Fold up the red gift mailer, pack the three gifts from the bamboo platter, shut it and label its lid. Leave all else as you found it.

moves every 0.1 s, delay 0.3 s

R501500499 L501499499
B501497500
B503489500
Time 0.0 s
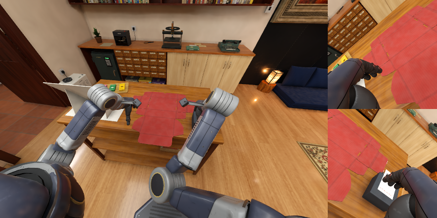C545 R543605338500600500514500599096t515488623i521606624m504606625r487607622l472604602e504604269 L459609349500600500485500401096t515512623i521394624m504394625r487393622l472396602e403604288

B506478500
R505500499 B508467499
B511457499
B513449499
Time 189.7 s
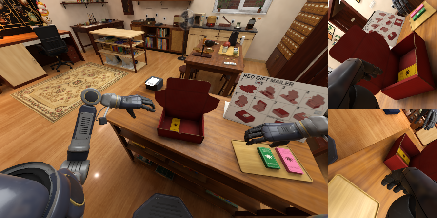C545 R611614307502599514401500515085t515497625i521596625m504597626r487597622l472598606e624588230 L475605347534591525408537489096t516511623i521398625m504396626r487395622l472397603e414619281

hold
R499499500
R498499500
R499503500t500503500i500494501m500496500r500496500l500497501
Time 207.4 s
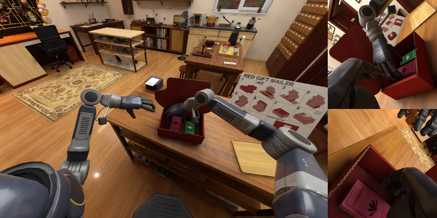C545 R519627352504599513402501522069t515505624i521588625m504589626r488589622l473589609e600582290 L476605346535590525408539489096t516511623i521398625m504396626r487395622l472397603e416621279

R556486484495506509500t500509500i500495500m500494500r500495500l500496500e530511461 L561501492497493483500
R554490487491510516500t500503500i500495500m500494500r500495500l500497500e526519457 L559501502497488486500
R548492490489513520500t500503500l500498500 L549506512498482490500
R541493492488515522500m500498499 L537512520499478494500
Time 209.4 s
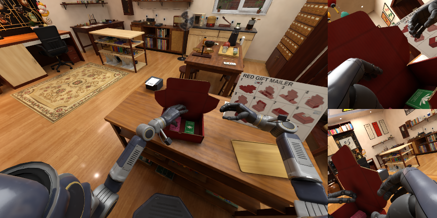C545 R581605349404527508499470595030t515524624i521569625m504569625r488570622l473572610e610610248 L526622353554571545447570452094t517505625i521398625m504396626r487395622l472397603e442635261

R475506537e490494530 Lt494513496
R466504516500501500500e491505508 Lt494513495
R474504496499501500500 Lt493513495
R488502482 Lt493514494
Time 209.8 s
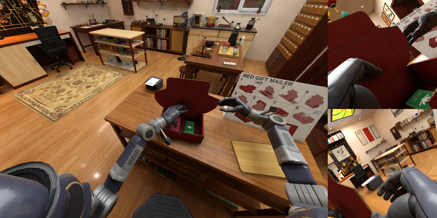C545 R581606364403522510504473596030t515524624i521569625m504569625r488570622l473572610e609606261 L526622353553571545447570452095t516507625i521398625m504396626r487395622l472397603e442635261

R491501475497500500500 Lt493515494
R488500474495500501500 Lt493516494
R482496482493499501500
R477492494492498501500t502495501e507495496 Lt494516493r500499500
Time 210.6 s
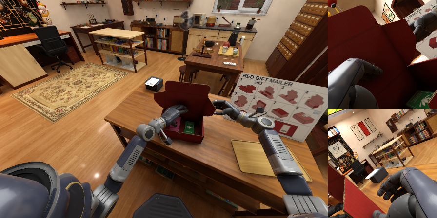C545 R563606358402521507504485599028t513526624i521569625m504569625r488570622l473572610e609609253 L526622353554571546448570452096t515508624i521398625m504396626r488395622l472397603e442635261

R472490505494491500500t504499501 Lt495518492
R474493504497491500500t503501501
R483496503
R493498501t502504500 Lt494519491
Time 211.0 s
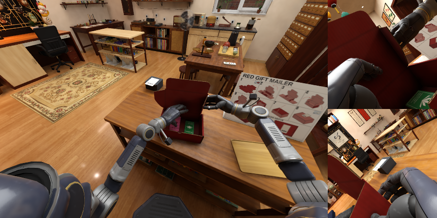C545 R553599360402519492492499600033t515521625i521569625m504569625r488570622l473572610e611602263 L526622353554571546448571452096t515508624i521398625m504396626r488395622l472397603e442635261

Rt501505499
Rt501505499 Lt494520491
Rt500513497i500496499m500498500r500496500l500497500
R498499502t501528492i500487497m500494498r500495500l500494500 Lt494520491
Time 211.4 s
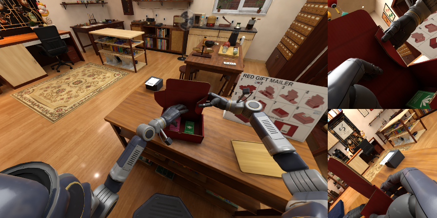C545 R548598361403519486486501599034t516520626i521570625m504570625r488570622l473572610e610601266 L526622353554571546448571452096t515508624i521398625m504396626r488395622l472397603e442635261

R498500503t503540483i499479493m500489496
R498500503t504536482i499477491m500487495
R500499503t503524488i499479492m500489496r500498500l500498500
R500500502i500479492r500497500l500497500
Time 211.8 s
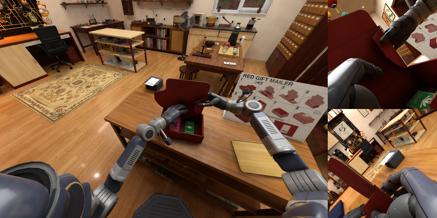C545 R548598361403519486486501599022t516531623i521567625m504568625r488567622l473569610e610601266 L526621353554571546448571452096t515509624i521397625m504396626r488395622l472397603e442635261

R499500502t503524487i500478491m501489496r500497500l500497500
Rt503526486i500477491m501488496r500496500l500496500
Rt503527486
Rt503528485i499477490m501487495
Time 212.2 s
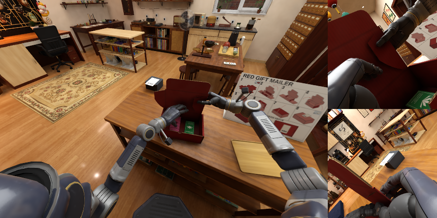C545 R548598362403519486486500599005t516542621i521562624m504562623r488563622l473565610e610600267 L526621353554571546448571452096t515509624i521397625m504396626r488395622l472397603e442635261

R498499500t503530485i496477490m500487495r501494498l500498500
Lt494519491
Rt503534482m500491496r500495498
Lt495519491
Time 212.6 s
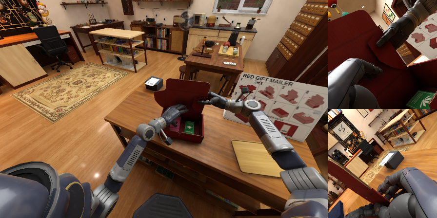C545 R548598362403519486486501599005t518539622i529558624m505559623r488560622l473561610e610600267 L526621353554571546448571452096t515509624i521397625m504396626r488395622l472397603e442635261

hold
Rt503526487i494483492m501492496r500497499
R497500499t501509497i497495498m500497499r500499500
R497500497t500499500i501501500m500501500r500501500l500501500
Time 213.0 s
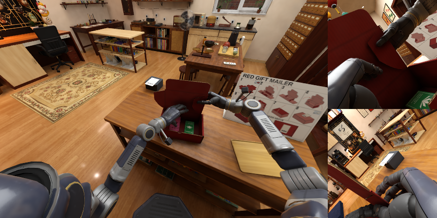C545 R548598363403519486486501599004t516539623i526557624m504559624r487557621l472560610e609600267 L526621353554571546448571452096t515509624i521397625m504396626r488395622l472397603e442635261

Rt500498500i502502500m500503500r500502500l500503500 L499510501501501501500
R498501498t500497500i502503500m500504500r500503500l500504500
R501500497t500497500i501504500m500504500r500504500l500505500e503497498
R507500496t500485500i498514501m500512501r500515500l500510500 Lt495519492
R520500494t499475500i496525501m500518502r500521500l498520500 Lt495518492
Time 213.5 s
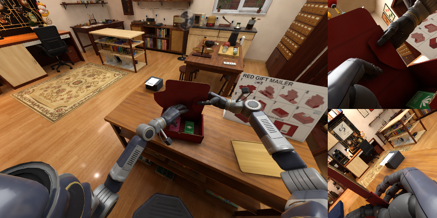C545 R548598362403519486486500599011t516535623i527560624m504561624r487560621l472563610e610601266 L526621353554571546448571452096t515509624i521397625m504396626r488395622l472397603e442635261

R535500490t499465498i492535498m500525501r501526500l499524499 Lt495517492
R549499485t500470499i496529499m500527500r501526500l499524496e510496486
R552499483t500479499i498519499m500524500r500522500l501518494e512492486
R533499489t500492501i500506501m500514500l501512494
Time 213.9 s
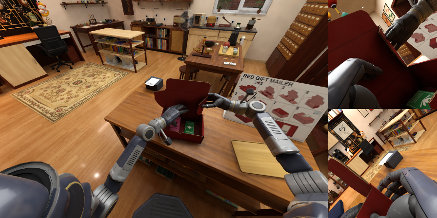C545 R554598359403519486486501599048t516515624i525581625m504577625r487578621l471579610e611600265 L526622353554571546448571452096t516508624i521397625m504396626r488395622l472397603e442635261

R510500496t500498501r500506500
Rr500502500 Lt496516493
Lt496515494
Rt500499500 Lt495514494
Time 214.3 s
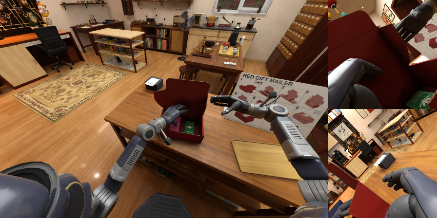C545 R571598354403519486486501599096t515489623i522604625m504604626r488604622l472600604e615598259 L526622353554571546447571452096t515508624i521397625m504396626r488395622l472397603e442635261

Lt495514494
R498500501 Lt495514494
R497500501
hold
hold
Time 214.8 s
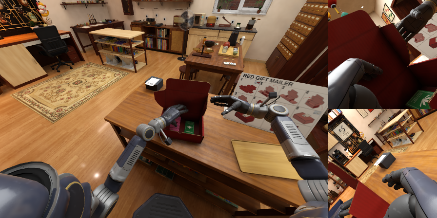C545 R571598354403519486486501599096t515489623i521604625m504604626r488605622l473600605e615598259 L526622353554571546447570452096t515507624i521397625m504396626r488395622l472397603e442635261

hold
R503498497510498492500 L500497499t498496499i500507500m500507500r500508500l500505503
R507496493521496483500 L499486496t499490500i500510500m500511500r500512500l500508504
R507495490525496480500 L494472487502506499500t501488501i500511500m500511500r500511500l500508504
